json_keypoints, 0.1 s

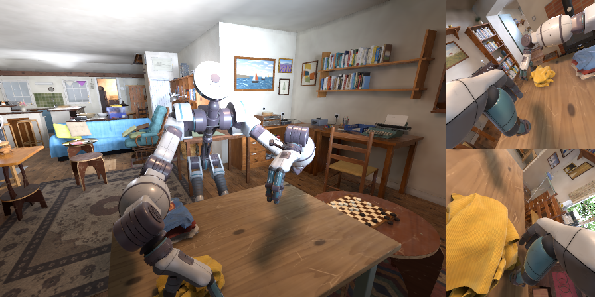R 1043 -306 804, 33 -11 -94, 28 96 -1, 72, tips 21 12 153, 30 104 155, 5 104 155. L 829 41 951, 16 -19 -97, -62 74 -24, 61, tips 22 -17 153, 30 -98 154, 5 -99 155. Base. Camera 1388 -336 1308, -92 30 -27, 31 95 -2
{"right": {"points": [1004.0, -293.2, 916.3, 1030.6, -350.0, 804.1, 1056.2, -261.8, 803.2], "thumb": [21.3, 12.1, 153.5], "index": [30.1, 104.3, 154.7], "middle": [5.3, 104.3, 154.5]}, "left": {"points": [810.2, 62.9, 1067.0, 803.6, 70.7, 940.8, 854.0, 10.6, 960.3], "thumb": [21.5, -17.4, 153.1], "index": [30.0, -98.4, 154.3], "middle": [5.3, -99.1, 154.7]}, "base": [0.0, 0.0, 0.000]}

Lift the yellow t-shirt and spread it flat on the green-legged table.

{"right": {"points": [1004.0, -293.2, 905.3, 1030.6, -350.0, 793.1, 1056.3, -261.8, 792.2], "thumb": [21.5, 12.1, 153.4], "index": [30.1, 103.9, 154.7], "middle": [5.3, 103.9, 154.6]}, "left": {"points": [810.1, 62.8, 1066.9, 803.5, 70.7, 940.6, 854.0, 10.4, 960.2], "thumb": [21.7, -18.0, 153.1], "index": [29.9, -98.1, 154.3], "middle": [5.3, -99.2, 154.7]}, "base": [0.1, 0.0, 0.000]}
